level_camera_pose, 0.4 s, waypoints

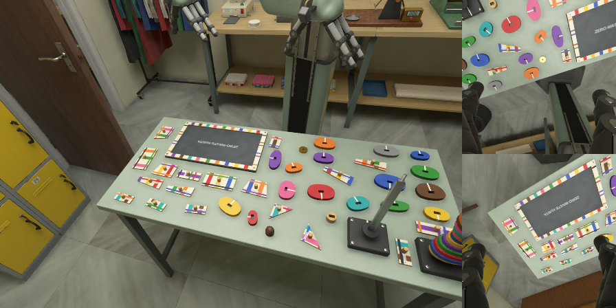R -165 287 841, 0 100 0, 75 0 -66, 126, tips 0 -76 145, 23 99 132, 0 74 147, -23 99 132. L 179 288 608, 0 100 0, -75 0 66, 126, tips 0 76 145, 23 -102 130, 0 -74 147, -23 -102 130. Base. Camera 1478, -7 71 70, 100 10 0
R459572460500600500575500434126t500500500i500500500m500500500r500500500 L545572402500600500425500566126t500500500i500500500m500500500r500500500 B500500500

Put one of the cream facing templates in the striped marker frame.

Ri500503497r500503497 B526475522
